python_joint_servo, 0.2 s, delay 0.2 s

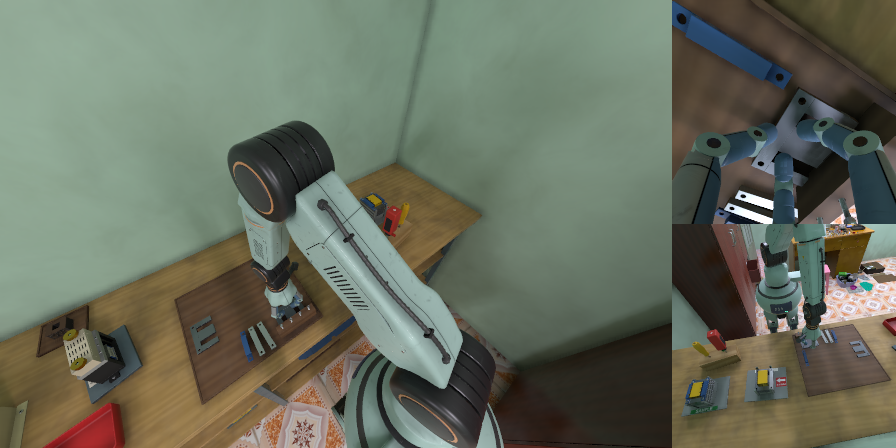R joints -17 41 121 -4 14 -162, 387 121 26, 0 1 -100, -100 -4 0, 25, tips 0 -15 147, 19 11 147, -21 12 147. Torso joints 316. Base. Camera 34 164 768, 55 -39 -73, -58 -82 0
arm.servo_j([-0.288, 0.708, 2.112, -0.068, 0.243, -2.826])
arm.gripper.move(0.025)
arm.move_thumb(0.000, -0.015, 0.147)
arm.move_index(0.019, 0.011, 0.147)
arm.move_middle(-0.021, 0.012, 0.147)
torso.move(0.316)
base.move(0.000, 0.000, 0.000)

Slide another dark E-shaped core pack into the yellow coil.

arm.servo_j([-0.288, 0.710, 2.111, -0.068, 0.242, -2.825])
arm.gripper.move(0.020)
arm.move_thumb(0.000, -0.007, 0.147)
arm.move_index(0.019, 0.012, 0.147)
